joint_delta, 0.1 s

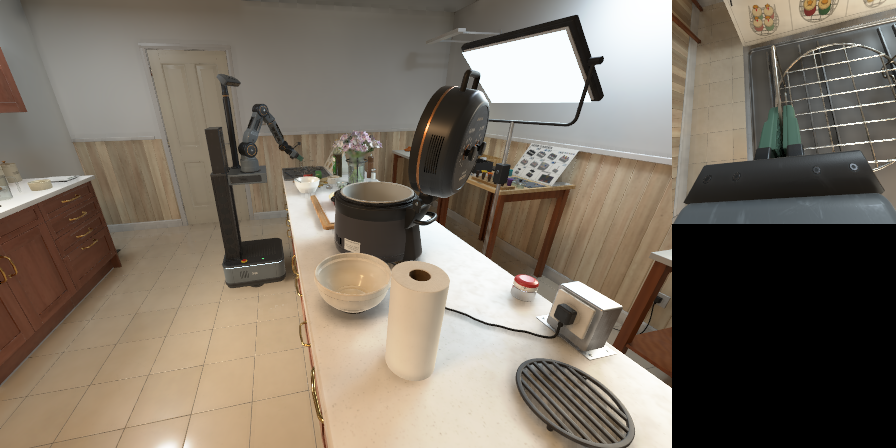R joints -32 22 132 -125 31 152, 490 172 99, 78 -2 -63, -3 -100 0, 4. Torso joints 568. Base. Camera 204 -2320 545, 21 89 -40, 97 -24 -1

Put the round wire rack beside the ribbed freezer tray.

R503502501485501516526 B500500500
